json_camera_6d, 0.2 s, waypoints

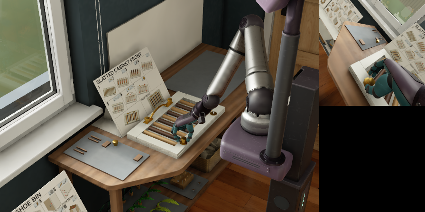R 105 147 2180, 1 84 55, -99 -8 14, 29, tips 16 24 124, 23 69 125, 7 68 126, -10 40 66, -21 40 59. Base. Camera 1382, -1 -83 -55
{"arm": {"position": [0.105, 0.147, 2.180], "rotation": [-0.160, 0.544, -0.824, -0.987, -0.081, 0.138], "gripper": 0.029, "thumb": [0.016, 0.024, 0.124], "index": [0.023, 0.069, 0.125], "middle": [0.007, 0.068, 0.126], "ring": [-0.010, 0.040, 0.066], "little": [-0.021, 0.040, 0.059]}, "base": [0.000, 0.000, 0.000]}

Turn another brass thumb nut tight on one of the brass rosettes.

{"arm": {"position": [0.110, 0.146, 2.183], "rotation": [0.447, 0.487, -0.750, -0.895, 0.252, -0.369], "gripper": 0.029, "thumb": [0.015, 0.025, 0.124], "index": [0.024, 0.068, 0.125], "middle": [0.007, 0.068, 0.125], "ring": [-0.010, 0.040, 0.066], "little": [-0.021, 0.039, 0.059]}, "base": [0.000, 0.000, 0.000]}
